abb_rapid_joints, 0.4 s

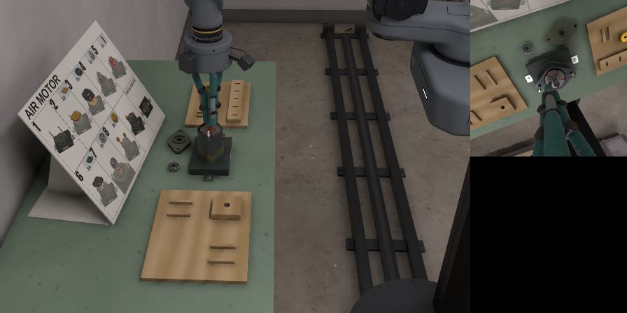R joints 10 -13 41 106 -9 38 -27, 586 -4 118, 0 0 -100, 34 -94 0, 5. Torso joints 881. Base. Camera 457 1156 874, 5 -80 -60, -100 -5 -2
MoveAbsJ [10.0,-13.5,41.3,106.0,-9.2,37.7,-26.7], vmax, fine, tool0;
g_MoveTo 5.1;
Set_torso [880.6];
Set_base [0.0,0.0,0.0];

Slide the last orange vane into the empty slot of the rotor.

MoveAbsJ [10.1,-13.4,42.7,106.3,-8.6,35.6,-26.2], vmax, fine, tool0;
g_MoveTo 0.0;
